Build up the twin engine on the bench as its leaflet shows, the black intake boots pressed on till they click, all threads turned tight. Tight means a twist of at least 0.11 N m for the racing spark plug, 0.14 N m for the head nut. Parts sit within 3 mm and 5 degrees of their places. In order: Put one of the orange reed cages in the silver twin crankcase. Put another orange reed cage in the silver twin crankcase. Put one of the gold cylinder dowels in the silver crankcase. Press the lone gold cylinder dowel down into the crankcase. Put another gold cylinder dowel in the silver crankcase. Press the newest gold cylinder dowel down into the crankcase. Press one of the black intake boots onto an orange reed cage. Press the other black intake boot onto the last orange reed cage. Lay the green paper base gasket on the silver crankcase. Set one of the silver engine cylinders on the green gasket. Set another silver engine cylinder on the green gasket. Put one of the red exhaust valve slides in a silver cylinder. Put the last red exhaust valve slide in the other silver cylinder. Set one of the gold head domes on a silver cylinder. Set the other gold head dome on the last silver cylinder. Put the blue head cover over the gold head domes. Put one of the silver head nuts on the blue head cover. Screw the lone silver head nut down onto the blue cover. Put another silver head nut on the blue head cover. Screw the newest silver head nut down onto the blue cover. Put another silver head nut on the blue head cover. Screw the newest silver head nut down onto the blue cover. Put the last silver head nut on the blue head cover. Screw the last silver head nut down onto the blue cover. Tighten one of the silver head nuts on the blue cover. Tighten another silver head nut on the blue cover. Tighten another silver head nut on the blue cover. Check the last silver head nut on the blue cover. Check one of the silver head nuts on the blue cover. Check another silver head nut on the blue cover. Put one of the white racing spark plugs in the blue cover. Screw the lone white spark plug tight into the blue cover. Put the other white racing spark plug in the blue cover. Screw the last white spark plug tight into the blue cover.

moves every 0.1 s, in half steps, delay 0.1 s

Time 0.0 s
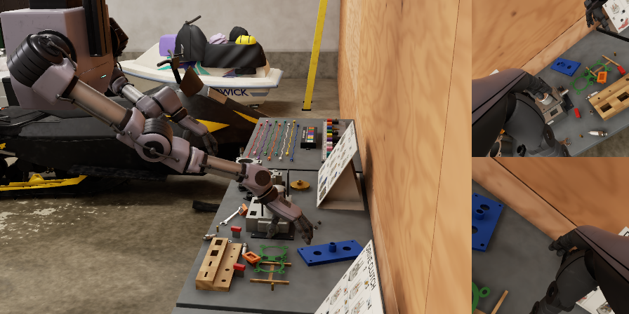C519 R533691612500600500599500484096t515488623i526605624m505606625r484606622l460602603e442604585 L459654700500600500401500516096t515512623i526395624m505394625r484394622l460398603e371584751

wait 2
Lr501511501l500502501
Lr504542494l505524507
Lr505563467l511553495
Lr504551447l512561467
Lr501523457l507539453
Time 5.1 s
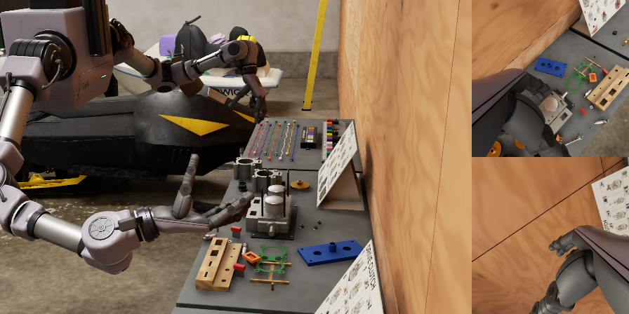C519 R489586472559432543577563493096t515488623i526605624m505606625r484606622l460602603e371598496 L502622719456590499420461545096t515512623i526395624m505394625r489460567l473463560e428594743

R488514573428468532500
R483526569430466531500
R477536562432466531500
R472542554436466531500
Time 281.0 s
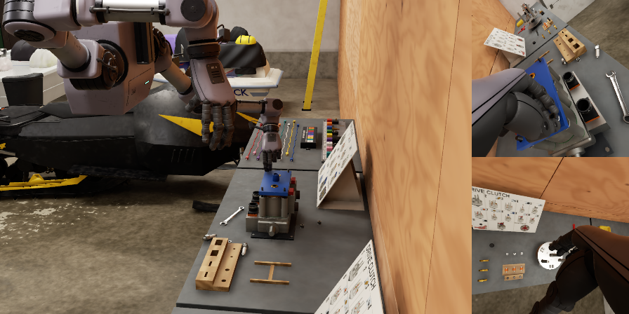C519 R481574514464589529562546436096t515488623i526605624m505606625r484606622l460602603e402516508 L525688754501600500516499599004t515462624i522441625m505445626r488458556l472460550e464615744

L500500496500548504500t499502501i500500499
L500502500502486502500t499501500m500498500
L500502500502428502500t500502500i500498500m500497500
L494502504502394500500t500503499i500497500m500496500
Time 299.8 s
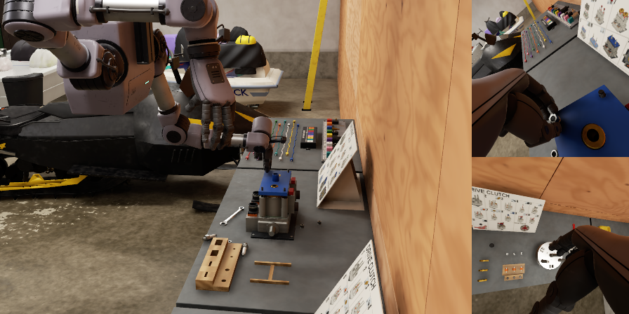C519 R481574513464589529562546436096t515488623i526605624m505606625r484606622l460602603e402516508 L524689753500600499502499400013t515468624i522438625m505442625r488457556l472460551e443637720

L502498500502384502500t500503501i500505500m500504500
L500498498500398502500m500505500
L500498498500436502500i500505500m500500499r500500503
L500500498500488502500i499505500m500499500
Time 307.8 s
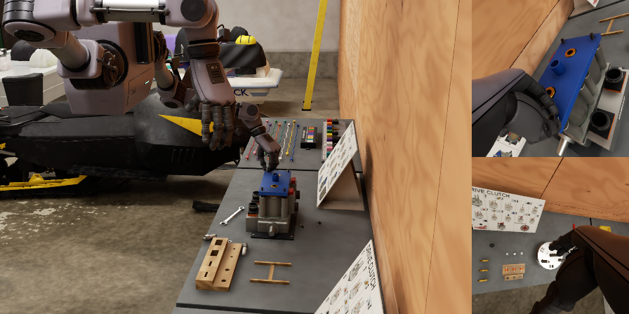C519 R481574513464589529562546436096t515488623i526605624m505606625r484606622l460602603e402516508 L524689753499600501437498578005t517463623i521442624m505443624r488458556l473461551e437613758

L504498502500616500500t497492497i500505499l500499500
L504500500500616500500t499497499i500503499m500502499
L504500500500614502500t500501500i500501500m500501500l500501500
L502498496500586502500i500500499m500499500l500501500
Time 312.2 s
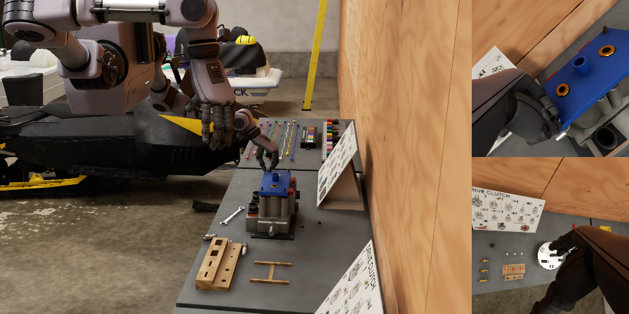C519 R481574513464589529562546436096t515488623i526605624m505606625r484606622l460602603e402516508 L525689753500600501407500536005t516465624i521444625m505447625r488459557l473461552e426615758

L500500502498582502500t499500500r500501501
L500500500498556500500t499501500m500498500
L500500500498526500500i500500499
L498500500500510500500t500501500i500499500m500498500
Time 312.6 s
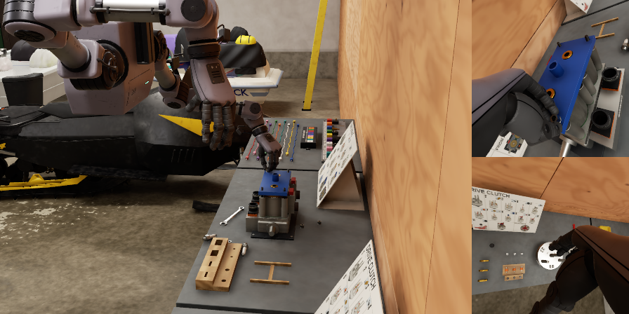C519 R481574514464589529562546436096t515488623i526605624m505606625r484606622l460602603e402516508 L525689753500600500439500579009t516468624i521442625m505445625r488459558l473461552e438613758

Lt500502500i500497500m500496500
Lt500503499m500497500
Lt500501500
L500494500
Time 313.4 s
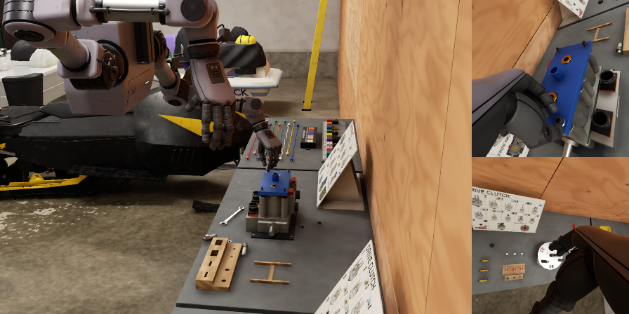C519 R481574513464589529562546436096t515488623i526605624m505606625r484606622l460602603e402516508 L525684754500600501439499580020t516472624i522436625m505437625r489460560l473462554e437610761

L500456498498474500500l500500503
L500468498498480500500r500500502
L500486498500490500500
L500496500
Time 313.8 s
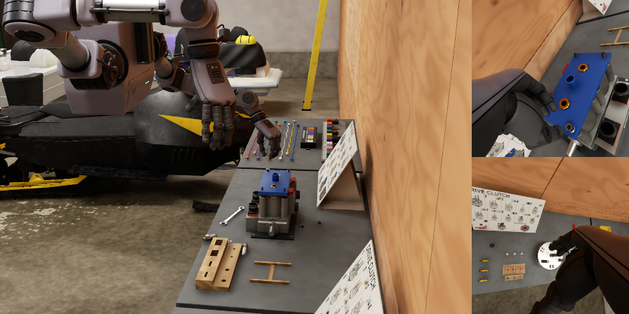C519 R481574514464589529562546436096t515488623i526605624m505606625r484606622l460602603e402516508 L525674753499600500426500567022t515472624i522435625m505435625r489460565l473462559e432598769

hold
hold
hold
hold
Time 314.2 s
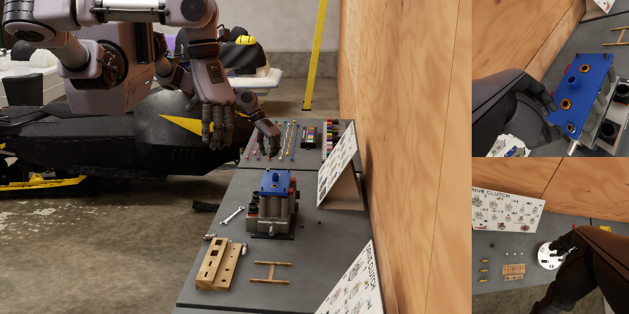C519 R481574514464589529562546436096t515488623i526605624m505606625r484606622l460602603e402516508 L525674753500600500425499566022t515472624i522435625m505435625r489460566l473462559e432598770

B501493500
B503480500
B504464499
B505454498
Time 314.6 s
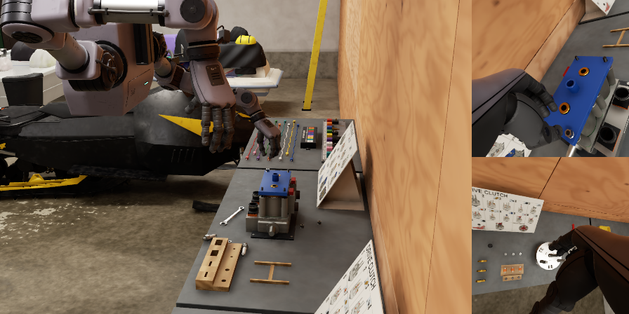C519 R481574508464589529562546436096t515488623i526605624m505606625r484606622l460602603e402516505 L525674749500600500425499566022t515472624i522435625m505435625r489460566l473462559e432598766

B504454499
B504462499
B502477500
hold
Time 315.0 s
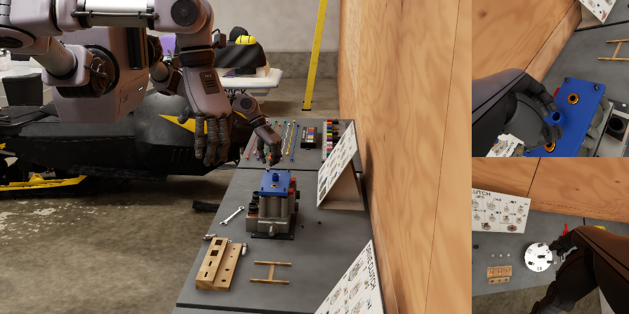C519 R479573489464589529561546436096t515488623i526605624m505606625r484606622l460602603e401516486 L524674729500600500425500567022t515472624i522435625m505435625r489460566l473462559e432598748

hold
hold
hold
hold
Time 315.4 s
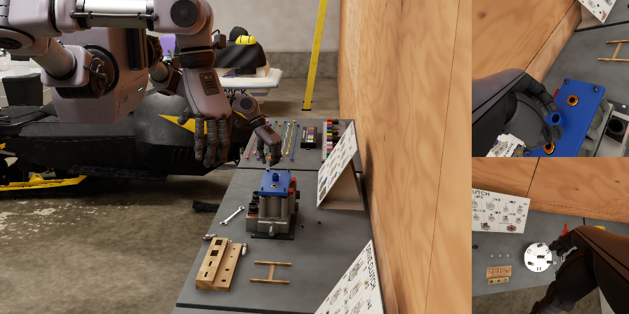C519 R480574490464589529561546436096t515488623i526605624m505606625r484606622l460602603e401516484 L524674729500600500425499566022t515472624i522435625m505435625r489460566l473462559e431598746

hold
L478514476500490500500
L456528449500478500500
L434540425500468500500
L427544411500464500500
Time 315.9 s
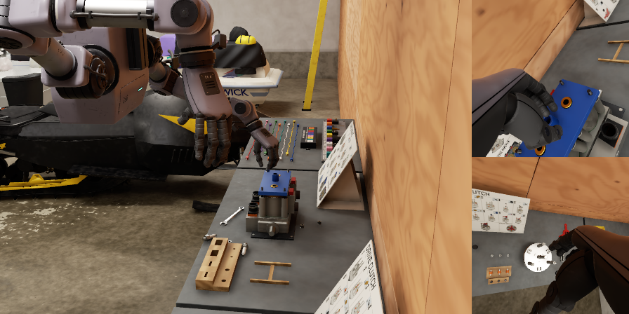C519 R480574490464589529561546436096t515488623i526605624m505606625r484606622l460602603e401516484 L519677725499600501421499561022t515472624i522435625m505435625r489460566l473462559e427598746

L425544407498462498500
L423546408500460498500
L423546412500460500500
L425550411500462500500
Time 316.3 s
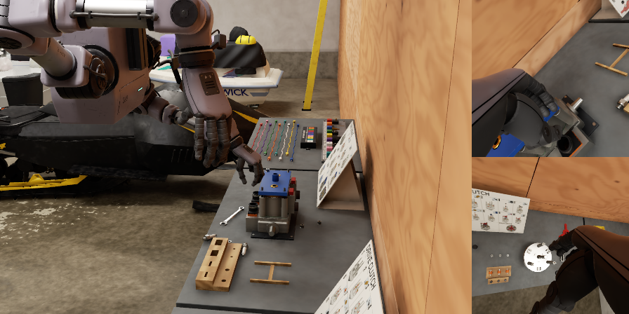C519 R480574490464589529561546436096t515488623i526605624m505606625r484606622l460602603e401516484 L503686706500600500407500536022t515472624i522435625m505435625r489460566l473462559e405615732

L434562421502464500500
L440580428502464500500
L458602449500470500500
L478610474500480500500
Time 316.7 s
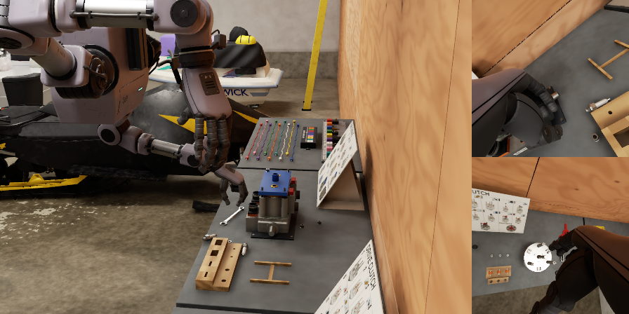C519 R480574490464589529561546436096t515488623i526605624m505606625r484606622l460602603e401516484 L489700688500600500400500509022t515472624i522435625m505435625r489460566l473462559e387631697

L493600492500486500500
L498574496500492500500
L500540500
hold
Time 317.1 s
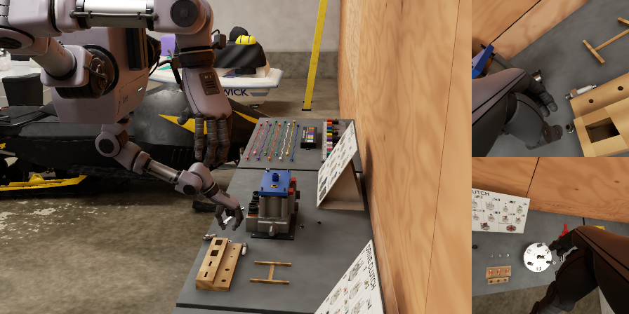C519 R480574490464589529562546436096t515488623i526605624m505606625r484606622l460602603e401516484 L486720685499600500400499498022t515472624i522435625m505435625r489460566l473462559e390635683

hold
L500500502
hold
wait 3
L500500502500498500500
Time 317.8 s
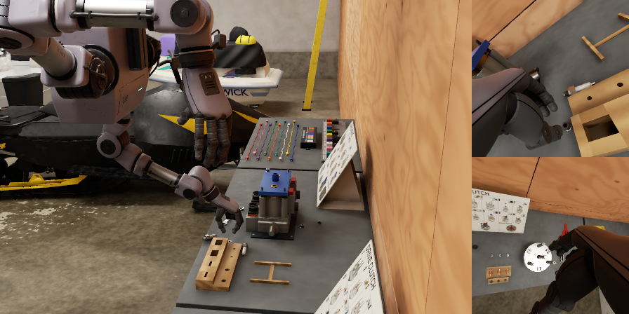C519 R480574490464589529561546436096t515488623i526605624m505606625r484606622l460602603e401516484 L486722685499600500400499497022t515472624i522435625m505435625r489460566l473462559e391636683

hold
L498500502
hold
hold
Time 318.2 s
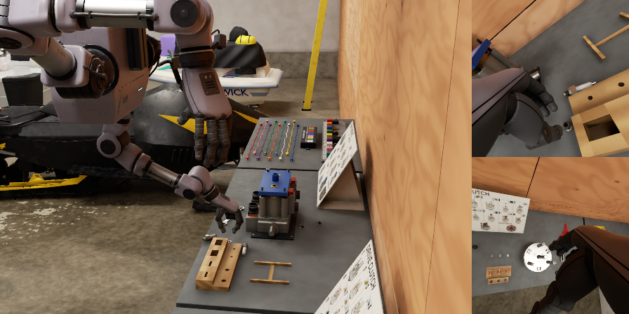C519 R480574490464589529561546436096t515488623i526605624m505606625r484606622l460602603e401516484 L486722685499600500400499497022t515472624i522435625m505435625r489460566l473462559e391636683

hold
L500490500500494500500
L500480500500488500500
L500476498500484500500
L502478500500486500500
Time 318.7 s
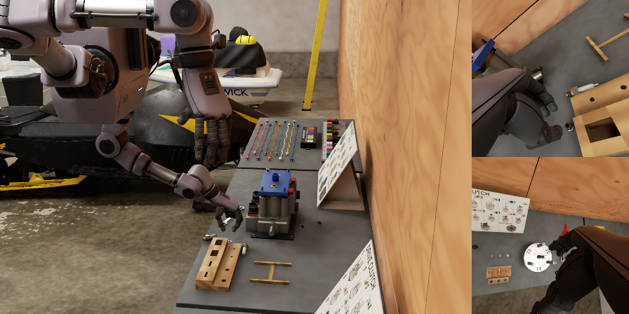C519 R480574490464589529561546436096t515488623i526605624m505606625r484606622l460602603e401516484 L486720685500600500400500492022t515472624i522435625m505435625r489460566l473462559e389635683

L502486500500492500500
L500496500
hold
hold
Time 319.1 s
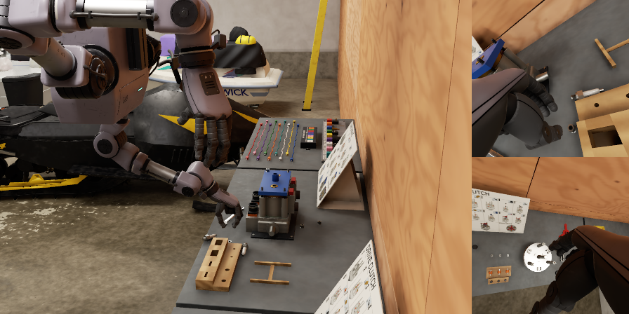C519 R480574490464589529561546436096t515488623i526605624m505606625r484606622l460602603e401516484 L486717685499600500401499486022t515472624i522435625m505435625r489460566l473462559e388635682

hold
B504492500
B511478500
B518465501
B522459501
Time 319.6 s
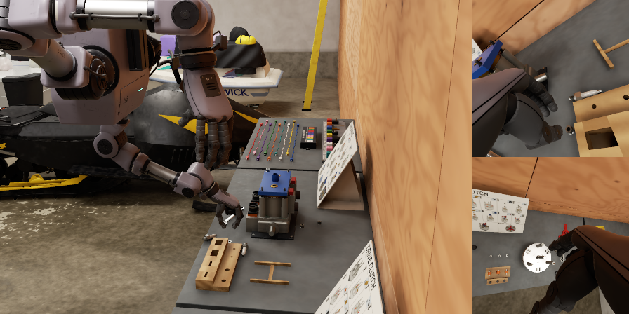C519 R481574486464589529561546436096t515488623i526605624m505606625r484606622l460602603e402516481 L487717682499600500401499486022t515472624i522435625m505435625r489460566l473462559e390635678

B520462501
B513474500
hold
hold
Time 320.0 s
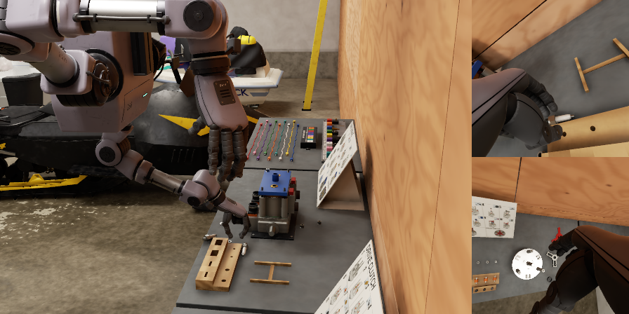C519 R487573469464589529562546436096t515488623i526605624m505606625r484606622l460602603e408516464 L493717664500600500401500485022t515472624i522435625m505435625r489460566l473462559e395635661

hold
hold
hold
hold
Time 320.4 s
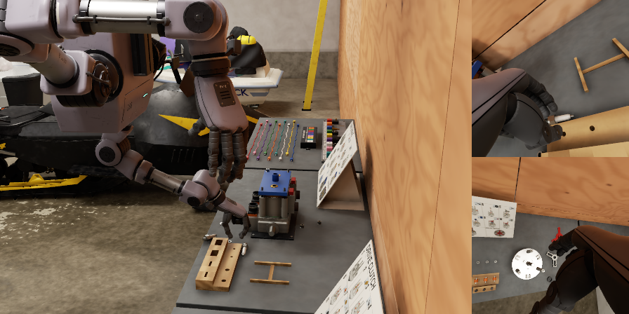C519 R486574469464589529562546436096t515488623i526605624m505606625r484606622l460602603e408516464 L492717665499600500401499486022t515472624i522435625m505435625r489460566l473462559e395635661

L498500502500492500500
L498502506500480500500
L497504510500464500500
L497504514500452500500
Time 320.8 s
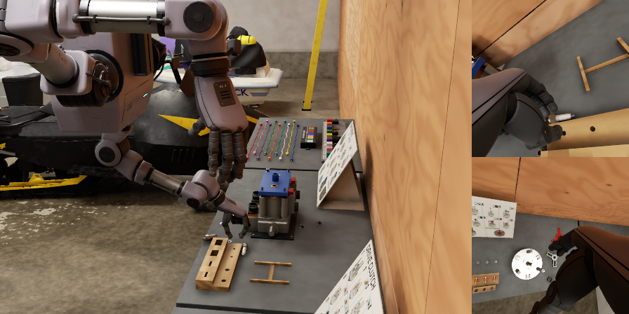C519 R486574469464589529562546436096t515488623i526605624m505606625r484606622l460602603e408516464 L492717666499600500402499479022t515472624i522435625m505435625r489460566l473462559e395635661

L495504516500442500500
L495504518500436500500
L494504521502432500500
L494506521502432500500
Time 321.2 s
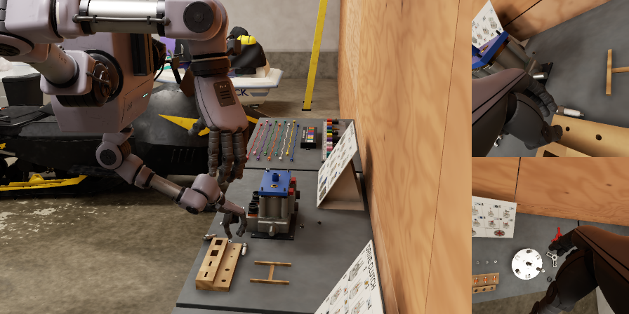C519 R486574469464589529562546436096t515488623i526605624m505606625r484606622l460602603e408516464 L491718669500600499418499442022t515472624i522435625m505435625r489460566l473462559e397636656

L494506521500432500500
L494504521500432500500
L494504521500432500500
L495506518500434502500
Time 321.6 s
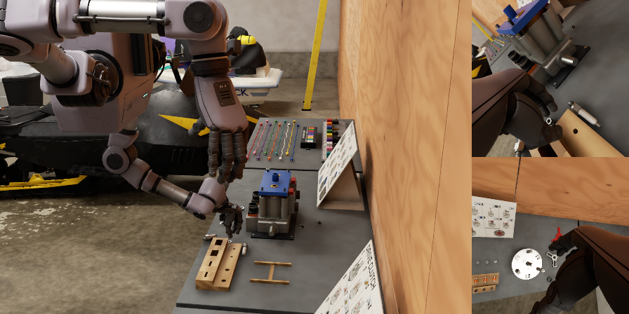C519 R486574469464589529562546436096t515488623i526605624m505606625r484606622l460602603e408516464 L490719674500600499457500410022t515472624i522435625m505435625r489460566l473462559e403639652

L495506518500432502500
L496504520500432502500
L494506521500432502500
L494506521500432502500
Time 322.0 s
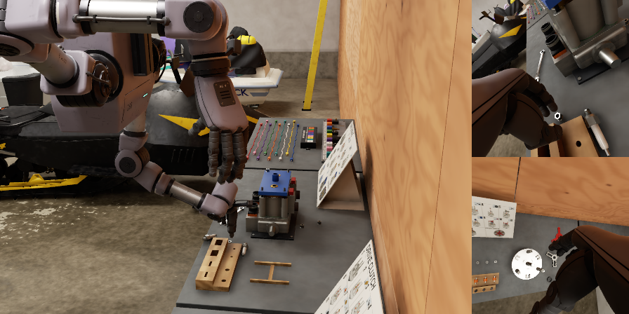C519 R487574469464589529562546436096t515488623i526605624m505606625r484606622l460602603e408516464 L488720678501600500505500400022t515472624i522435625m505435625r489460566l473462559e413642651

L496504520500432502500
L496504520500434502500
L495504518500440500500
L495504516498446500500
